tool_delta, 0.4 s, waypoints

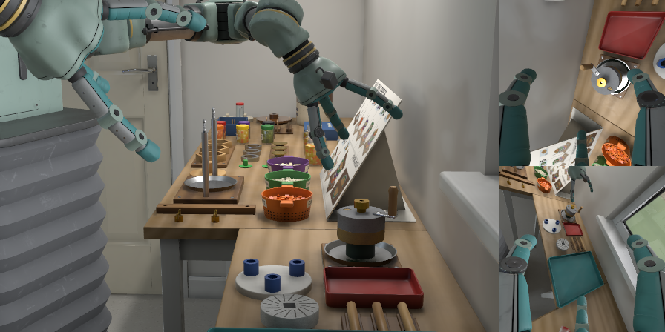R -108 78 719, 61 51 60, 73 -8 -68, 142, tips 0 -82 147, 71 41 147, -71 41 147. L 181 221 1185, 57 82 -4, -65 42 -64, 142, tips 0 82 147, 71 -41 147, -71 -41 147. Base. Camera 1277, 0 22 97, 100 1 0

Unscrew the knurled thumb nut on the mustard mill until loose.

R500500500500500500500 L495503527479477490471t500484500i482510500m518510500 B500500500
